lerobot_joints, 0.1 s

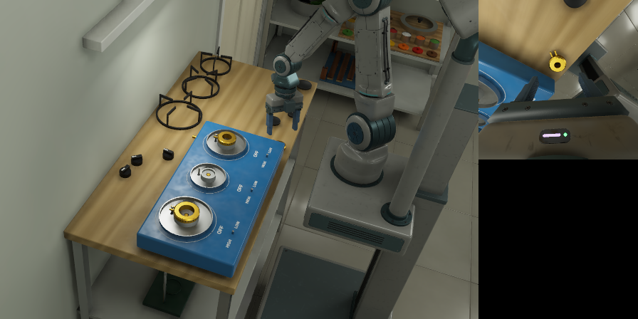R joints 40 14 20 140 2 37 28, 321 -84 84, -13 16 -98, -77 -64 0, 81. Torso joints 537. Base. Camera 143 1412 1246, 15 -74 -66, -95 -29 11
{"j1.pos": 40.5, "j2.pos": 13.8, "j3.pos": 19.6, "j4.pos": 140.3, "j5.pos": 1.8, "j6.pos": 37.0, "j7.pos": 27.7, "grip.pos": 74, "t1.pos": 537.3, "forward.pos": 0.0, "left.pos": 0.0, "turn_left.pos": 0.0}

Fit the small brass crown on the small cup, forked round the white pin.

{"j1.pos": 40.5, "j2.pos": 14.0, "j3.pos": 19.6, "j4.pos": 140.3, "j5.pos": 1.7, "j6.pos": 36.9, "j7.pos": 27.7, "grip.pos": 52, "t1.pos": 537.2, "forward.pos": 0.0, "left.pos": 0.0, "turn_left.pos": 0.0}
